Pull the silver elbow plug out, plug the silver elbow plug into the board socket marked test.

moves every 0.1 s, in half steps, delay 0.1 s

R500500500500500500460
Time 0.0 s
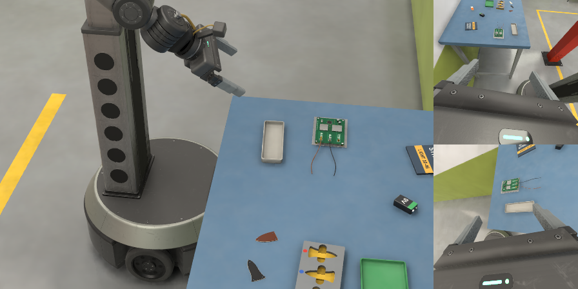C539 R512718588570567527511527404110e415632587 L580703725482555418405512529110e563686832

R506502500499504502460
R516504502501512504460
R532510504504522509460
R544514506505530512460
R550516505505536514460
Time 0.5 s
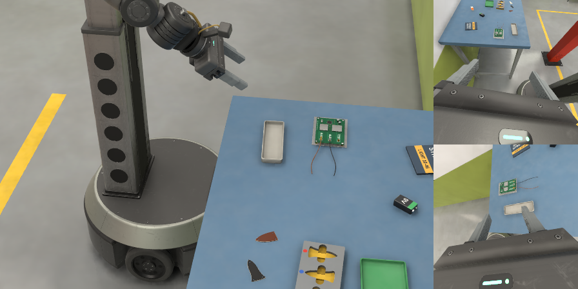C539 R516720588569569521500529404059e417633586 L580703725482555418405512529110e563686832

R550516507505536514461
R548516507505536514500
R548516507505536514500
R548516505505538514500
R550518507505538514500
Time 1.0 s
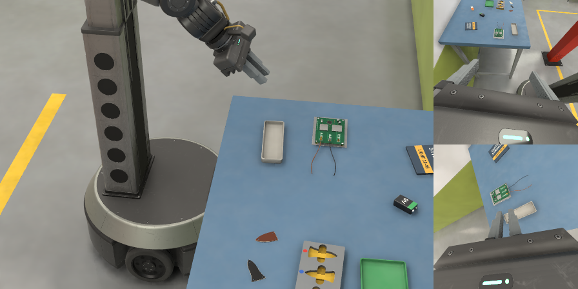C539 R528724590564577503468531410013e428638579 L580703725482555418405512529110e563686832

R550520507505536514500
R547520509505534514500
R538516504503532511500
R525512500502524509500
R517510498502518507500
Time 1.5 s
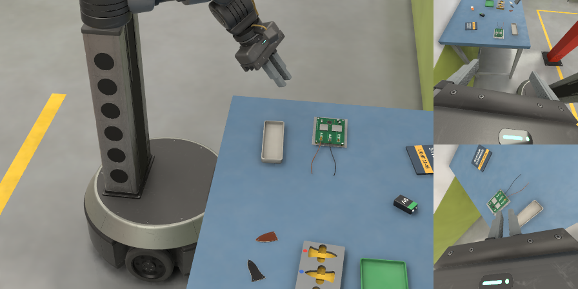C539 R539728592555583489441529425013e446662570 L581703725482555418405512529110e563686832

R515508504502514507500e560576502
R519508507500514506500e558522501
R519506505500514506500e548486498
R519510505503514505500e545476502
R516510500502516507500e544470499
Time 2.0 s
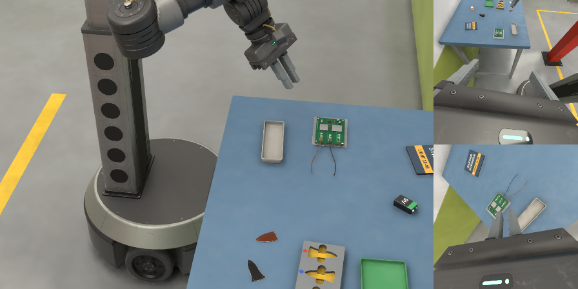C539 R544730592549586484431527433013e460678570 L581703725482555418405512529110e563686832

R518510501502516507500e544470499
R520508503502516507500e549470503
R526514505502522509500e562466508 Le499498502
R535518507503530511500e585458515 Le499500502
R542522507505534514500e597458524
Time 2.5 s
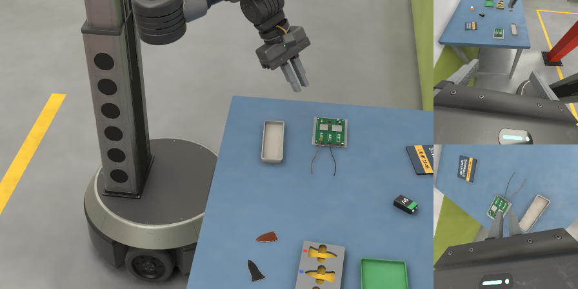C539 R549733593541589479419524446013e472671571 L580703725482555418405512529110e563686832

R542524507505536514500e599462531
R540528507505536514500e593470533
R538528506505538514500e590480537
R537530508505536514500e590484543
R535534507505536514500e585490546
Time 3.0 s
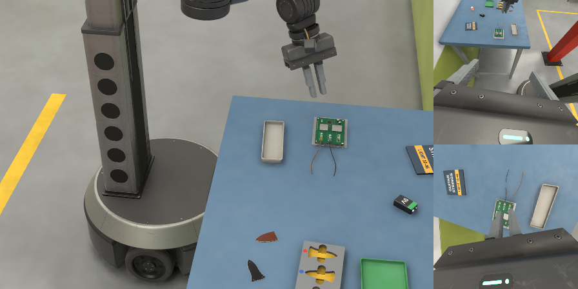C539 R559739594522594473404516475013e495662578 L580703725482555418405512529110e563685832

R533536507505536514500e575486545
R531538506505536514500e574490549
R524536502503532511500e561496543
R516532502504526509500e546498535
R506526500504520507500e534496528
